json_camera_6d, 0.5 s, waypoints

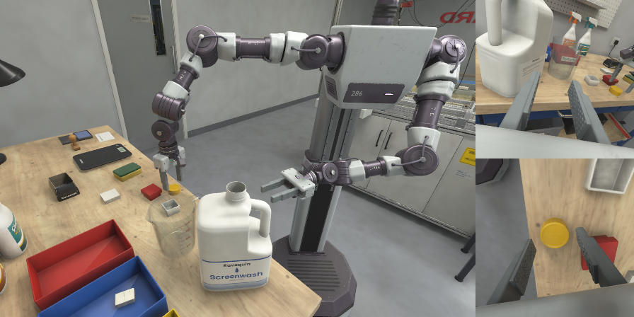R -244 97 872, -3 87 49, -51 41 -75, 62. L 87 108 691, -89 26 -38, -46 -44 77, 44. Camera 552, 3 -87 -49
{"right": {"position": [-0.244, 0.097, 0.872], "rotation": [0.857, 0.273, -0.437, -0.515, 0.408, -0.754], "gripper": 0.062}, "left": {"position": [0.087, 0.108, 0.691], "rotation": [-0.029, -0.861, -0.508, -0.457, -0.441, 0.772], "gripper": 0.044}}

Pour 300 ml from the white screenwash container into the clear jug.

{"right": {"position": [-0.243, 0.068, 0.856], "rotation": [0.857, 0.272, -0.438, -0.515, 0.408, -0.754], "gripper": 0.062}, "left": {"position": [0.088, 0.108, 0.691], "rotation": [-0.029, -0.861, -0.508, -0.457, -0.441, 0.772], "gripper": 0.044}}
